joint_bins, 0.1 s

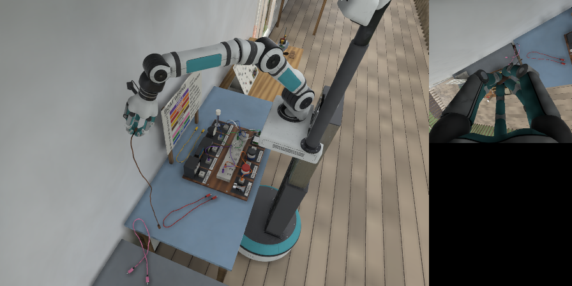R joints -48 36 53 -2 66 -139, 567 556 1501, 30 30 -91, -94 -8 -34, 12, tips 0 -9 146, 19 -8 147, 9 13 145, -10 14 146, -14 -6 147. Torso joints 954. Base. Camera 84 1070 2196, 22 -62 -76, -93 -38 4

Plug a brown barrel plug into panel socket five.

128 128 128 128 128 128 0 128 128 128 128 128 128 128 128 128 128 128 128 128 128 128 128 128 128 128
